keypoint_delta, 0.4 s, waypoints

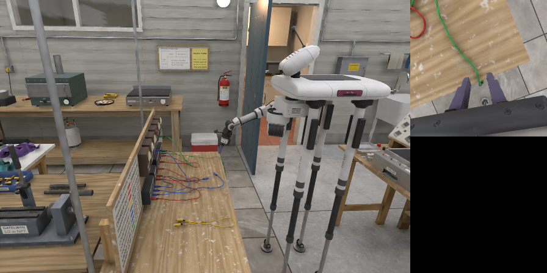R 124 823 1749, -31 95 3, 12 1 99, 32. Base. Camera 889, 0 37 93, 100 -1 0

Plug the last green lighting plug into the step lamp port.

R476551504511500497488499467 B500500500
